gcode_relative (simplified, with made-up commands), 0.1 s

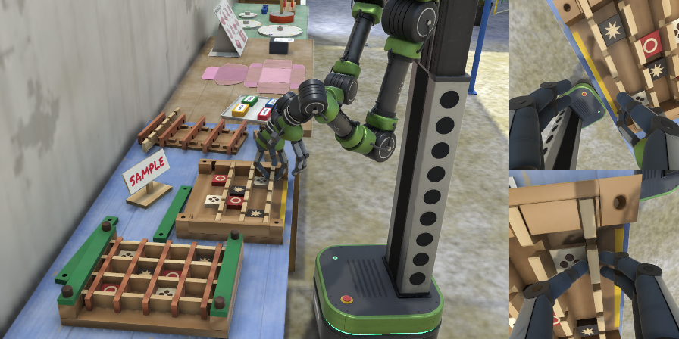R 467 248 62, -6 8 -100, -99 14 7, 14, tips 0 -16 144, 12 15 146, -12 15 147. L 439 391 170, 3 2 -100, 76 -64 1, 59, tips 0 39 146, 12 -38 147, -12 -38 147. Base. Camera 593 1813 914, -4 -88 -47, -100 4 1

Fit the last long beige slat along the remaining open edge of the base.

T1 G91 G1 X-0.4 Y-2.0 Z10.0 A0.6 B-0.8 C-0.5 S16.9
T1 M100 (thumb) 0.0 -0.7 1.0
T2 G91 G1 X0.0 Y0.0 Z0.0 A0.0 B0.0 C0.0 S59.7
